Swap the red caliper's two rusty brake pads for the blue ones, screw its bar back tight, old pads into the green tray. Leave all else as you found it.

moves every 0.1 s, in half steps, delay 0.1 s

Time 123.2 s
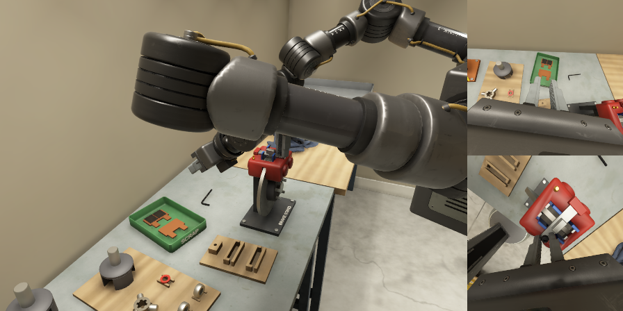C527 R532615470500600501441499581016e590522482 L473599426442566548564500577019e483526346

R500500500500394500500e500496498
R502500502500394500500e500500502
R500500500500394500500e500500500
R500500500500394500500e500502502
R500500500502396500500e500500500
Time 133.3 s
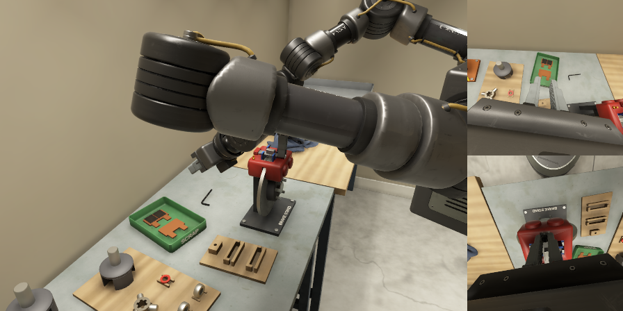C527 R532615470500600500468500405012e590519480 L473599426442566548564500577019e483526346

R502500498500600500500
R500500498498600500500
R500500498498600500500
R500500498500600502500
R500500498500600502500e499516508
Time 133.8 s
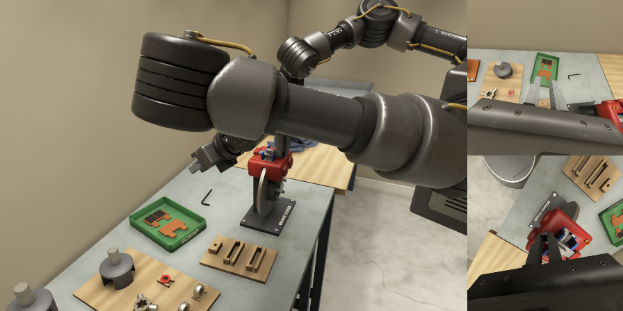C527 R532615470500600500406500465012e590526484 L473599426442566548564500577019e483526346

R500500498498602500500e501506504
R500500498498600500500e502500502
R500500498500600502500e500500500
R500500498500600500500e500498498
R500500498498602500500e500498500
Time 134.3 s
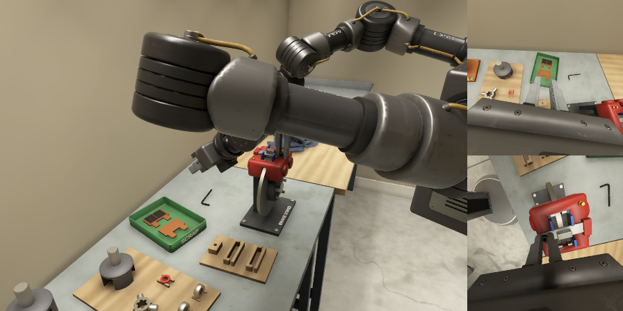C527 R532615470500600501417499555012e590528485 L473599426442566548564500577019e483526346

R500500498500600502500e500502502
R500500500500596500500e500502500
R502500500498574500500
R502500500500548500500e502500502
R502500500500536500500
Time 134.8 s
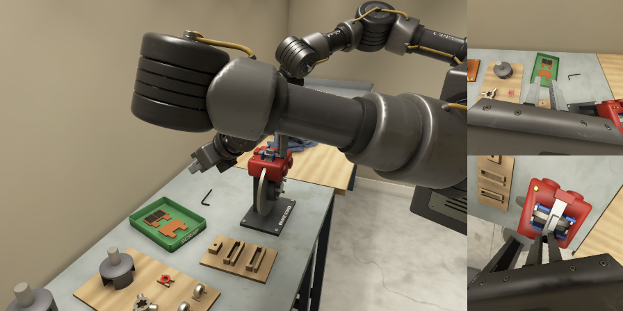C527 R532615470500600500488499599012e590529485 L473599426442566548564500577019e483526346

R502500500500534500500e500500500
R500500500500534500500e499494496
R500500500500538500500
R500500500500562500500
R500500500500580500500
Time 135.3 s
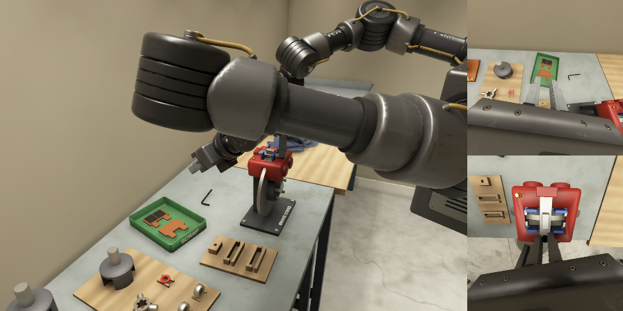C527 R532615470500600501522499598012e590528485 L473599426442566548564500577019e483526346

R502500500498556500500
hold
R500500500500504500500
hold
hold
